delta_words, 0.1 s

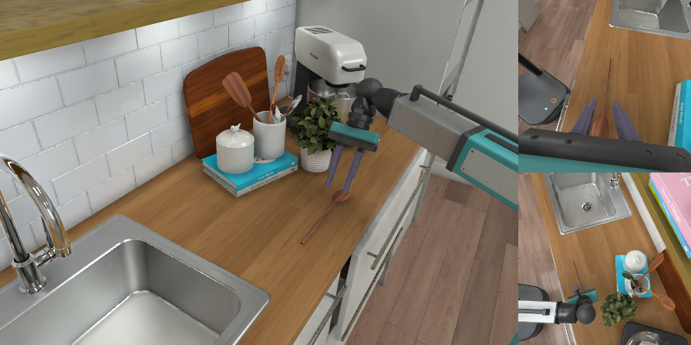R 231 620 892, -28 86 -43, -84 0 55, 40. Camera 692, 1 55 84, 100 -3 0

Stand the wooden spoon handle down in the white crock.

R left 1 down 4 near 1 tipaway 0
